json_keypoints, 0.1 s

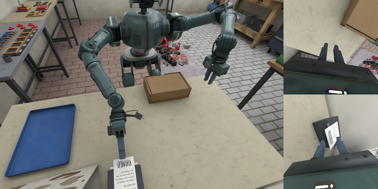R 791 -253 88, 91 -3 -42, 42 -1 91, 38. L 525 242 142, 0 1 -100, -98 -20 0, 20. Base. Camera 985 -225 618, -66 15 -73, 21 98 1
{"right": {"points": [682.5, -249.4, 139.2, 779.0, -252.7, 62.2, 803.4, -253.0, 114.4]}, "left": {"points": [525.6, 240.6, 262.3, 505.8, 237.5, 142.3, 545.2, 245.6, 142.3]}, "base": [0.0, 0.0, 0.000]}

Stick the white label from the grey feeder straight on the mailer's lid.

{"right": {"points": [695.9, -249.8, 134.1, 800.4, -253.2, 74.3, 808.9, -253.3, 92.4]}, "left": {"points": [525.8, 240.7, 262.1, 505.8, 237.6, 142.1, 545.2, 245.7, 142.1]}, "base": [-0.1, 0.0, 0.000]}
